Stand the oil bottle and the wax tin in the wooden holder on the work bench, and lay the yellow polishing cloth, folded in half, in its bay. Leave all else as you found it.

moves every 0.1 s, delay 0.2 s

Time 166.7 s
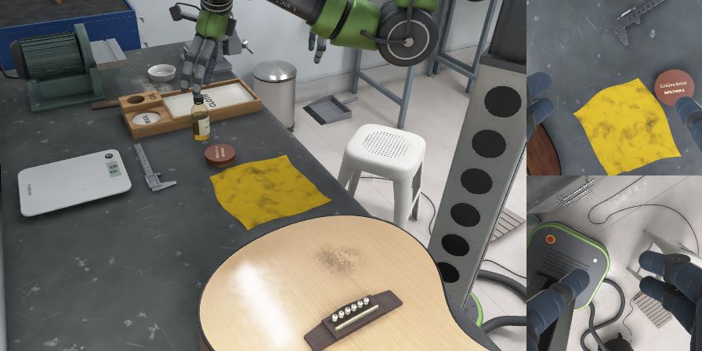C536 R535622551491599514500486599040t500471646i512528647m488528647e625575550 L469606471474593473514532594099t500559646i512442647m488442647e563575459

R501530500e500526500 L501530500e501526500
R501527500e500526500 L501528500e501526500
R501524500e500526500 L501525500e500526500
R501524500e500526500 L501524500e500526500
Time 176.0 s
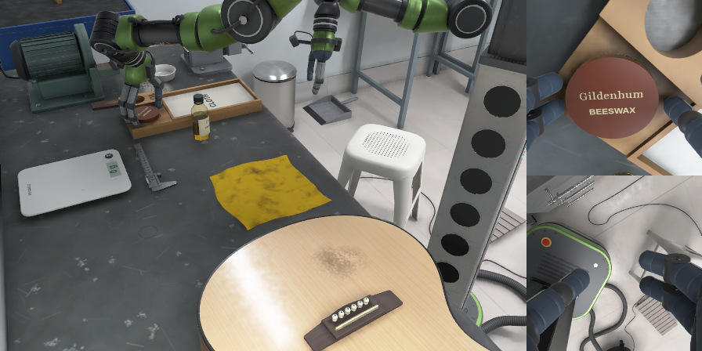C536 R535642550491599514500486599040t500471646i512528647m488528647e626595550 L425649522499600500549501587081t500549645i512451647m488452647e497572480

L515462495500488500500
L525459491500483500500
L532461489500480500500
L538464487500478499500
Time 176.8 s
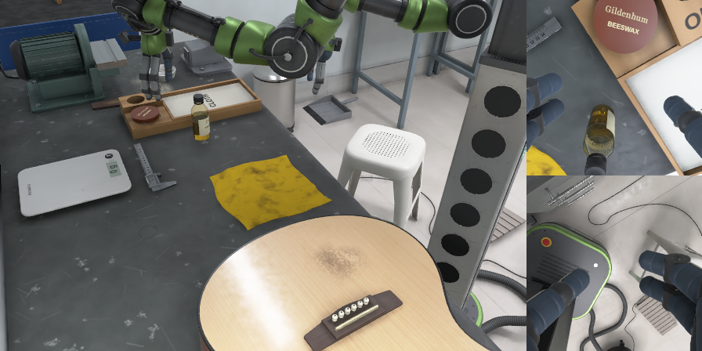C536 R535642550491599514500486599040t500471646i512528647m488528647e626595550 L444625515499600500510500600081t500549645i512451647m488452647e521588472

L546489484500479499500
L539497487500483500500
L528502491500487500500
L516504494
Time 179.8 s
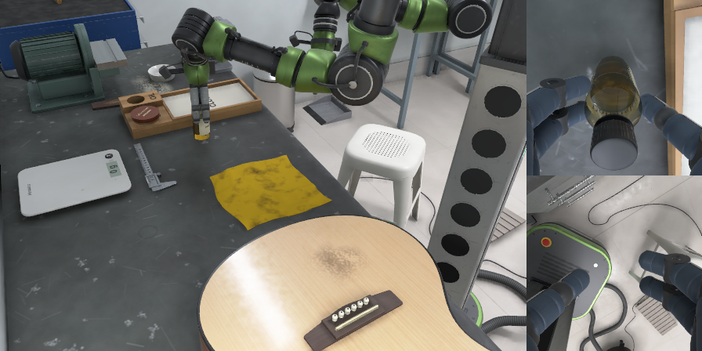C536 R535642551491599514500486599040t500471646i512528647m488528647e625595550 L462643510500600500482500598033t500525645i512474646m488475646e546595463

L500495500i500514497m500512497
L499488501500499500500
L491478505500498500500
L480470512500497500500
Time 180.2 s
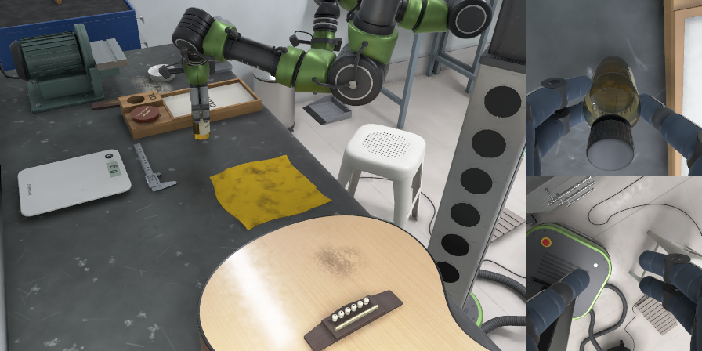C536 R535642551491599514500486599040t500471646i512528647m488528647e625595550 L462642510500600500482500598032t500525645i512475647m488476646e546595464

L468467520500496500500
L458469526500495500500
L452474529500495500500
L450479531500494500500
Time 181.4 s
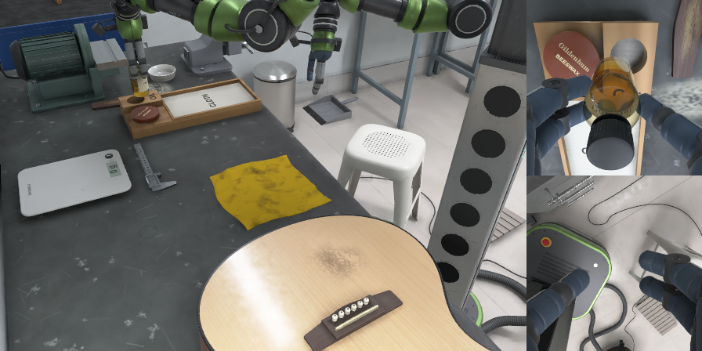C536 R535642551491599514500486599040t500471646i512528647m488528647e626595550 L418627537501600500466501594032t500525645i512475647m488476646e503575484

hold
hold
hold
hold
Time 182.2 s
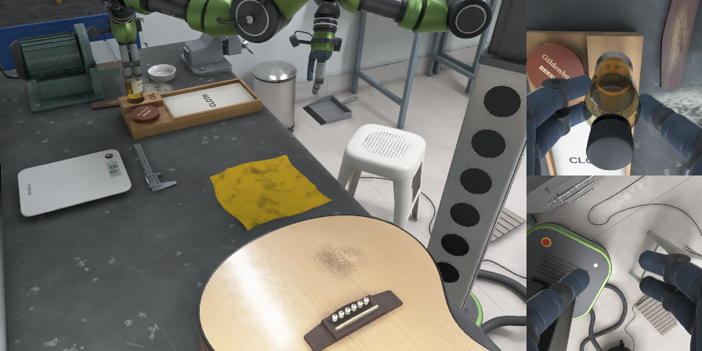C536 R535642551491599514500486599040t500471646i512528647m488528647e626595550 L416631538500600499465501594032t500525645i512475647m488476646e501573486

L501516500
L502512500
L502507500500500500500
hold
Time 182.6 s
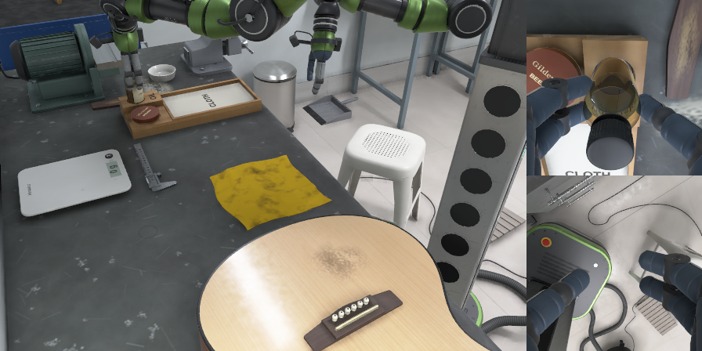C536 R535642551491599514500486599040t500471646i512528647m488528647e626595550 L416637538500600498465502594032t500525645i512475647m488476646e501573486

hold
hold
Lt500493498i500507498m500506498
Lt500499500i500501500m500501500
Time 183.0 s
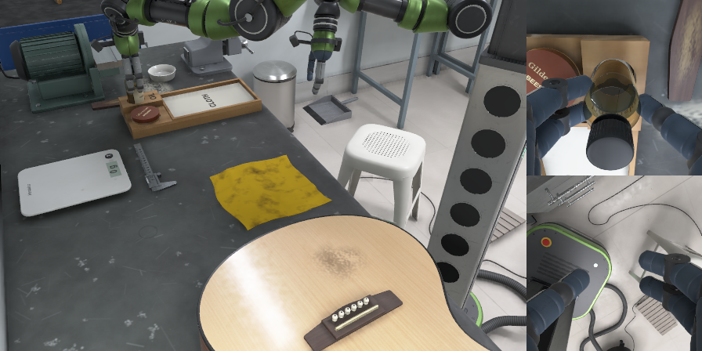C536 R535642551491599514500486599040t500471646i512528647m488528647e626595550 L416638538500600498465502594032t500525645i512475647m488476646e501572486

Lt500502500i500498500m500498500
Lt500503500i500497500m500497500
Lt500504500i500496500m500496500
Lt500507500i500493500m500492500
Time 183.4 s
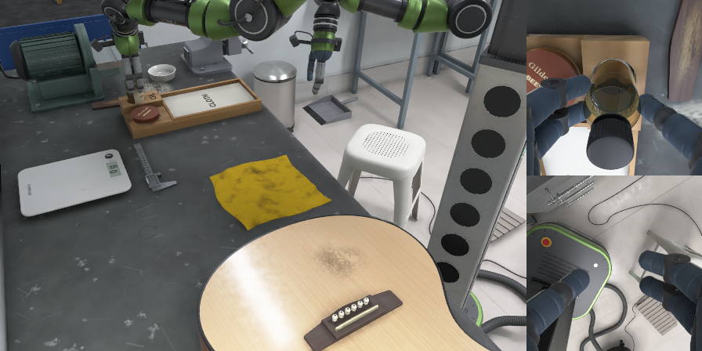C536 R535642551491599514500486599040t500471646i512528647m488528647e626595550 L416638538500600498465502594037t500527645i512472647m488474646e501572486

hold
Lm500495500
Lt500503500
Lt500502501
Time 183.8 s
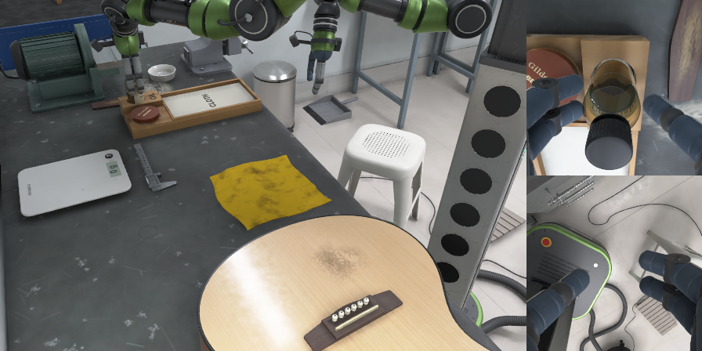C536 R535642551491599514500486599040t500471646i512528647m488528647e626595550 L416638538500600498465502594050t500533645i512466647m488467646e501572486

L501494500
L501485500
L501471499
L501455499
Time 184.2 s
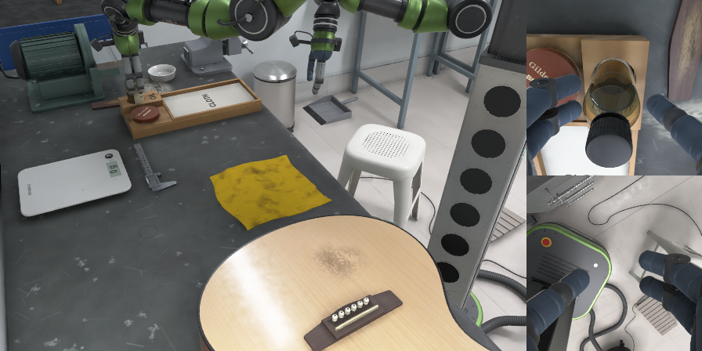C536 R535642551491599514500486599040t500471646i512528647m488528647e626595550 L416636538500600498465502594052t500535646i512466647m488466646e501573486

R500500495500499500500 L505445493500499500500
R499500487500498500500 L513442484
R496500475499496499500 L524452470500498499500
R495501463499494498500 L532467458
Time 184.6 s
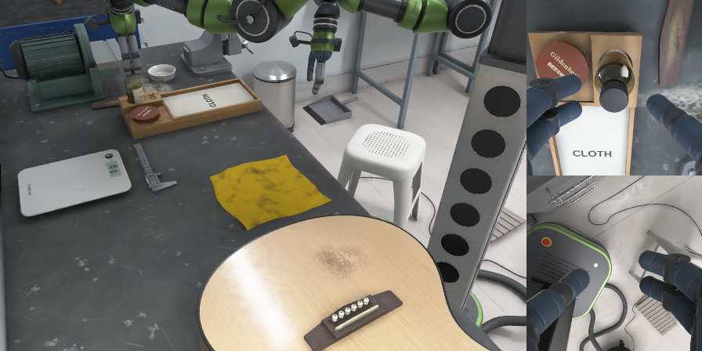C536 R535643549491599514499486599040t500471646i512528647m488528647e625595550 L417619536499600498464501593052t500535646i512466647m488466646e502574485

R493501455498493498500 L538484449500498499500
R492501451498492498500 L541497445
R491501450498492498500 L542506444499498499500
R491502450498492498500 L542512444499498499500
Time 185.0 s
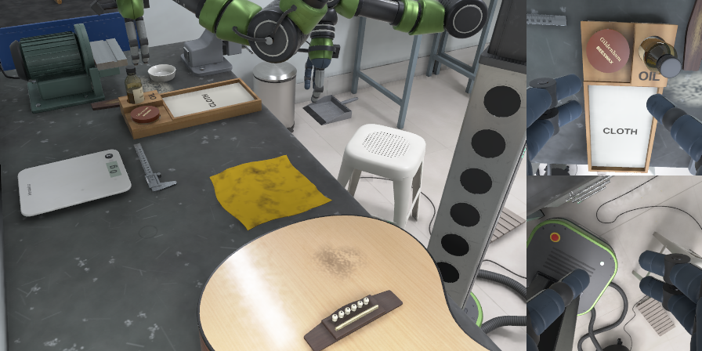C536 R532643535492599512491487599040t500471646i512528647m488528647e621596551 L429611520500600499462501593052t500535646i512466647m488466646e513583476

R492502450498492498500 L541516445499498499500
R492502450497492498500 L541519446500498499500
R492501450497492498500 L541521448
R491501450497492499500 L541523448500498500500
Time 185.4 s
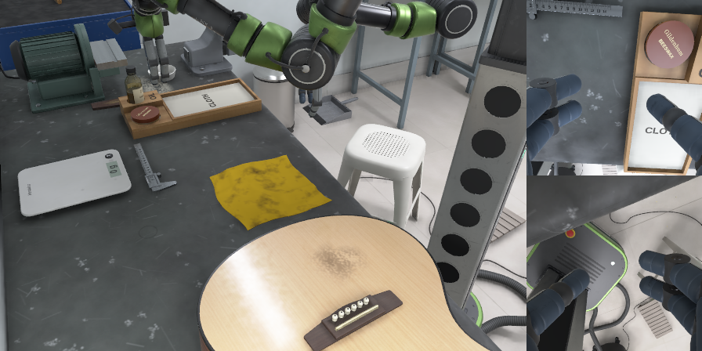C536 R529644517494599510481489598040t500471646i512528647m488528647e613595549 L443616501500600499460501592052t500535646i512466647m488466646e528591467

R491501450498492499500 L540524448499498500500
R492501450498492498500 L539525448499498500500
R492501450498492498500 L539525449499498499500
R492501450497492498500 L539526450
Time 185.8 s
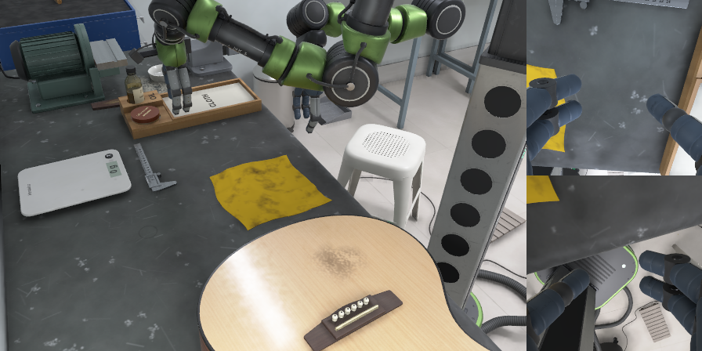C536 R525645499495600507472492596040t500471646i512528647m488528647e603594544 L456624482500600499458501591052t500535646i512466647m488466646e546595461

R491501450497492498500 L539527451500498499500
R491501450497492498500 L539528451
R492501452498493498500 L538529451500498500500
R493501454498493499500 L538530451499498500500
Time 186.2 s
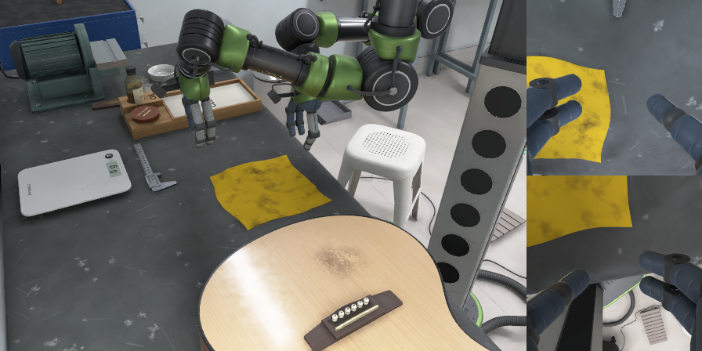C536 R522645482497600504462495592040t500471646i512528647m488528647e593591536 L470634465501600499456501590052t500535646i512466647m488466646e561596460

R494501461498494499500 L534527457
R496500470498495499500 L527522466
R497500481 L518514478499499500500
R499500491 L510507489
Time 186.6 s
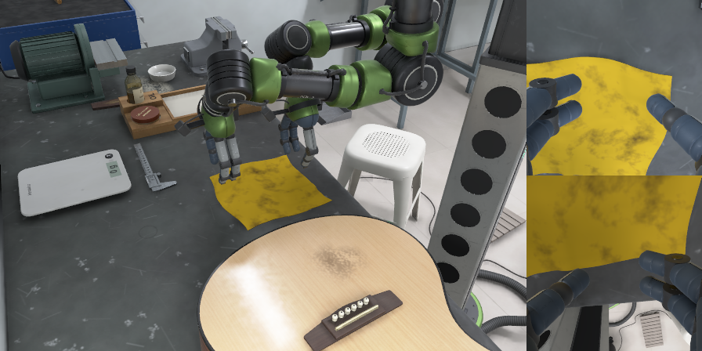C536 R519646467499600502455498589040t500471646i512528647m488528647e585586528 L481644449500600499455501589052t500535646i512466647m488466646e569595465

hold
hold
hold
hold
hold
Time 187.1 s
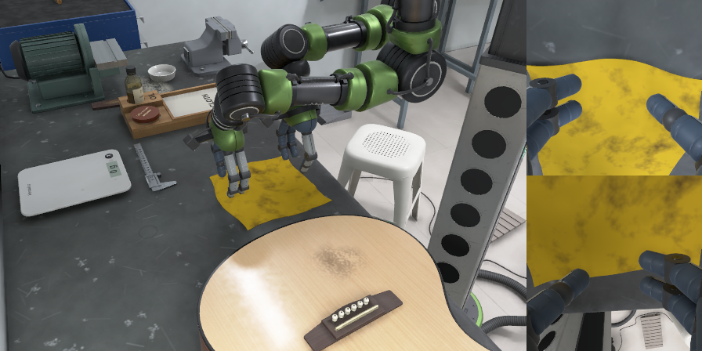C536 R519646465499600501454498589040t500471646i512528647m488528647e583585527 L483646446501600499454502589052t500535646i512466647m488466646e570594466

R502499500
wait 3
R503508502 L503508502t500495500i500505500m500504501
R503517503 L503517503500501500500
R503524503 L504524504t500495500i500506500m500505500
R502525502 L503525503t500497499i500503499m500503499
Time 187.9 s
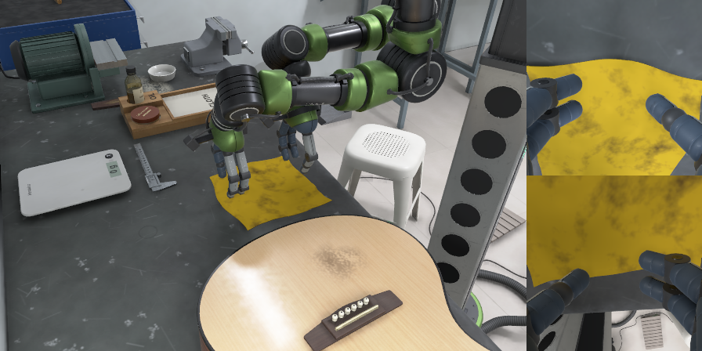C536 R519648465499600501454498589040t500471646i512528647m488528647e584585527 L484648447501600499454502589047t500532646i512468647m488468647e571594466

R501521501 L502521502t500491498i500507498m500507498
R501515501 L502516501t500499500i500501500m500501500
R501508501
L501503500
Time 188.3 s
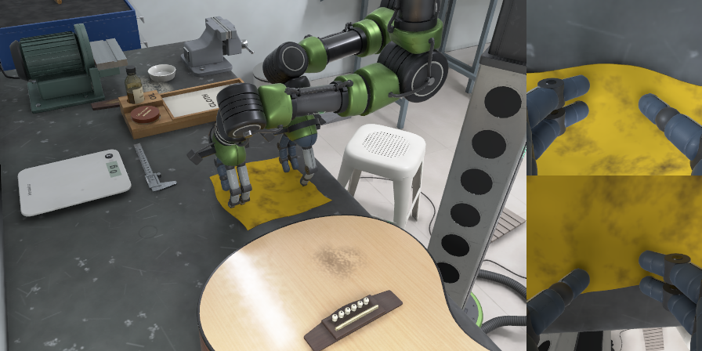C536 R519656465500600501454499589040t500471646i512528647m488528647e583585527 L484657448501600499455502589035t500526645i512474646m488473646e571594466

Lt500504501
Lt500504501
Lt500505501i500497500
Rt500504500i500496500m500496500 Lt500498501i500503500m500503500
R502503501t500505500i500495500m500495500 Lt500497501i500504501m500504501
Ri500495500
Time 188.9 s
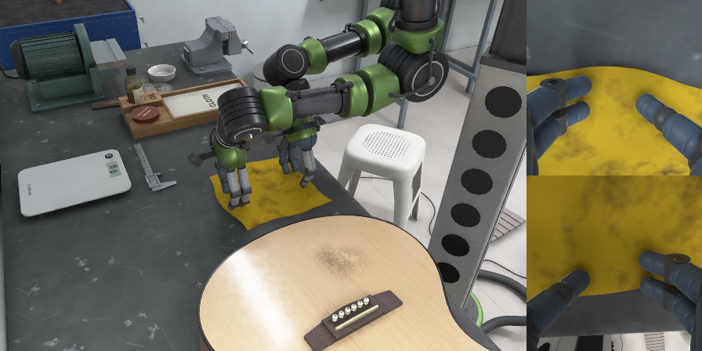C536 R519656465499600501454499589039t500471645i512528647m488528647e583585527 L484656447500600499455501589035t500526645i512474646m488473646e571594466

Rt500500499i500495500m500495500 Lt500496500i500505500m500505500
Ri500495500m500494500 Lt500495500i500506500m500506500
Rt500499500i500495500 L501502501t500499499i500506499m500507499
Ri500495500m500494500 Lt500499500i500506500m500502500
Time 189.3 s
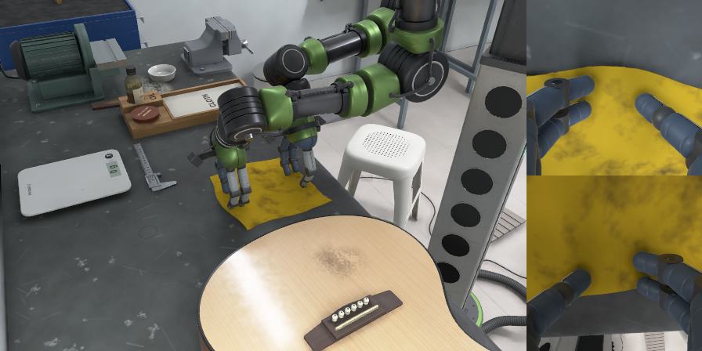C536 R519656465499600501454499589034t500472645i512522647m488525647e583585527 L484656448500600499455501589033t500526646i512478647m488474647e571594466

Rt500499501i500495500m500499500 Li500506500m500502499
Ri500495500 Li500505500
Ri500495500 Li500506500
Ri500495500 Li500506500
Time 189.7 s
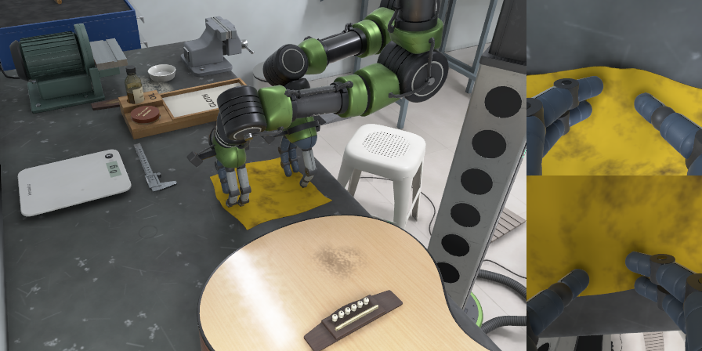C536 R519656466499600501454499589032t500471645i512516647m488524647e583585527 L484656448501600499455502589028t500525646i512484647m488475647e571594466

Rt500499500i500495500 Li500506500
Ri500495500 Lt500499500i500502499
Ri500495500 Lt500490497i500508496m500507498
Ri500494500 Lt500482494i500514494m500513496
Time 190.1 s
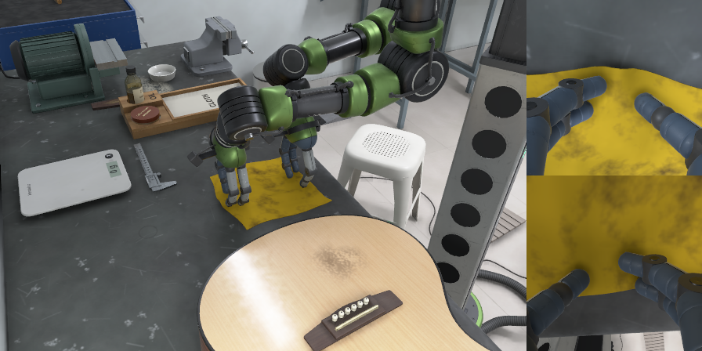C536 R519656466499600501454499589029t500471645i512511647m488524647e583585527 L484656448500600499455501589028t500525646i512485648m488476647e571594466

Lt500477491i500517493m500517495
R502502500t500504499i500496498m500497499 L501501499i500513495
Rt500513497i500490495m500491497 L501501499t500489496i500510497m500510498
Rt500521493i500485492m500485495 Lm500506498
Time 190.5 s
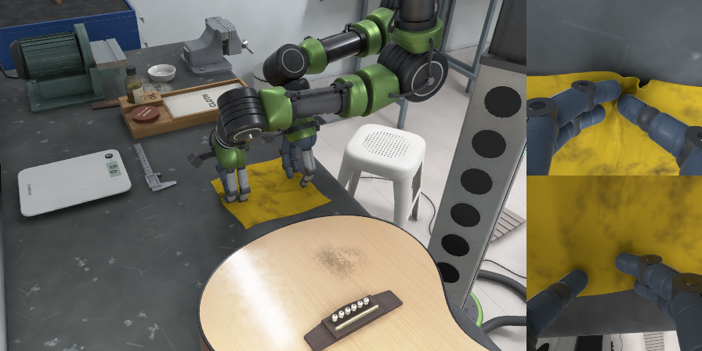C536 R519656466499600501454498589027t500471645i512508647m488522646e583585527 L484657448501600499455502589000t500506639i512499642m488492642e571594466

Rt500521493i500486493m500485495 L502502500t500493498i500509497m500505499
R501501501t500515494i500489495m500488496 L502502501t500492497i500510496m500505499
R501501501t500509497i500491497m500492498
R501503501t500508498i500490497m500495499 Lt500492497i500510496
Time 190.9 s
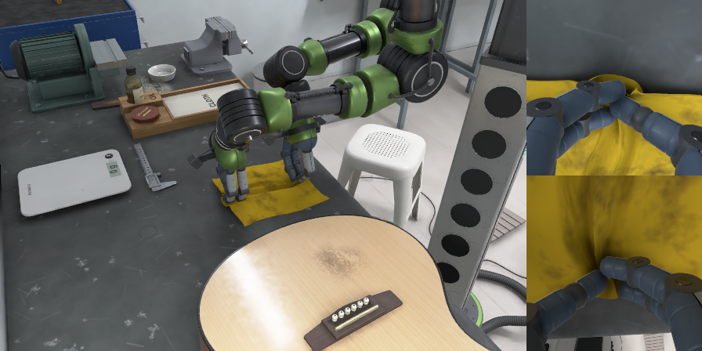C536 R519657466499600501454498589000t500488640i512499642m488507641e583585527 L484657447501600499455502589000t500505640i512500643m488495642e571594466

R501503500t500508498i500489496m500496500 Li500511496m500505499
R501504500t500509498i500488496m500496500 L501503500t500491496m500505498
Rt500510497i500488495
Rt500510496i500487495m500496499 Lt500490496i500512495m500506498
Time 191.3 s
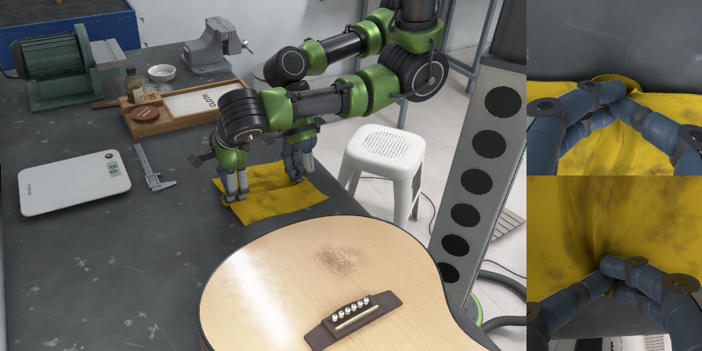C536 R519657466499600501454498589000t500489641i512498643m488504642e583585527 L484657447500600498455502589000t500505640i512500644m488496643e571594466

R501504500t500511495i500487494m500495498 L501503501
hold
Ri500487494 Lt500490495
Lt500489495i500513494m500507497
hold
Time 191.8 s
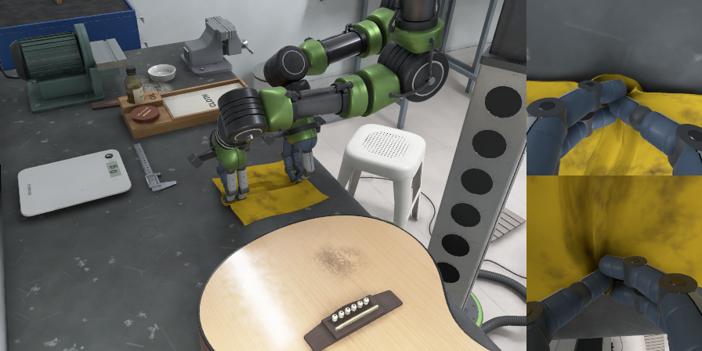C536 R519657466499600501454499589000t500489641i512497644m488502642e583585527 L484657447500600498455502589000t500505641i512500644m488496643e571594466

L500500500500500500500t500490495i500512494m500506497
L501498500t500497498i500504497m500500499
L501495500t500511502i500487501m500488502
L501492501t500520504i500476502m500480503
L501490501t500520504i500476502m500481503
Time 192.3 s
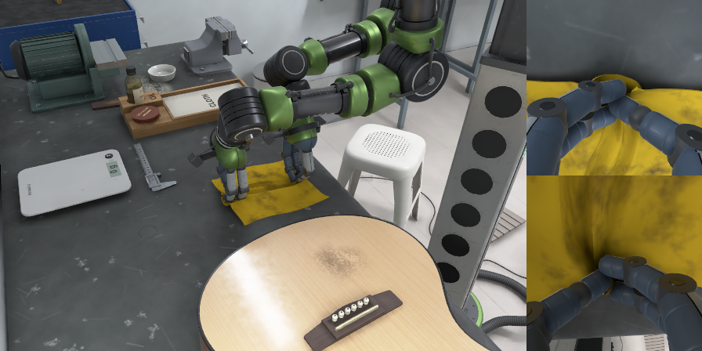C536 R519657466499600501454499589000t500489641i512497644m488502642e583585527 L484656447500600498455502589000t500506641i512499644m488494643e571594466

L501492500i500483502m500487502
L501495500t500506501
hold
hold
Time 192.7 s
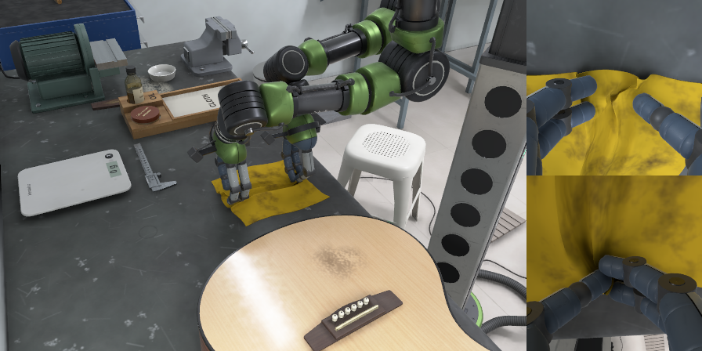C536 R519657466499600501454499589000t500489641i512497644m488502642e583585527 L484654448500600498455502589032t500525645i512476647m488476646e572594466

hold
L503504499501501499500
L505509499
L505511499
L504509499
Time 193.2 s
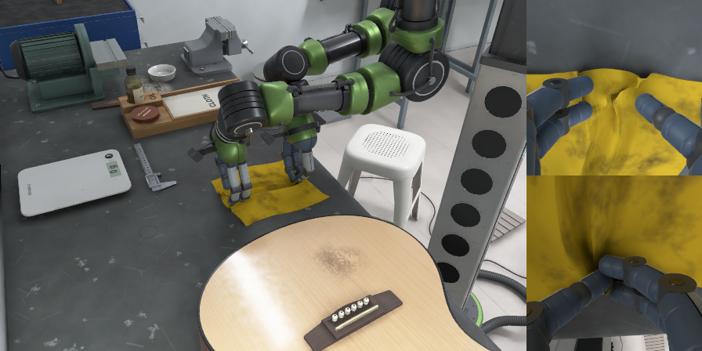C536 R519657466499600501454499589000t500489641i512497644m488502642e583585527 L485655448501600499455501589033t500526645i512475647m488475646e571594466

hold
hold
L501503500
hold
hold
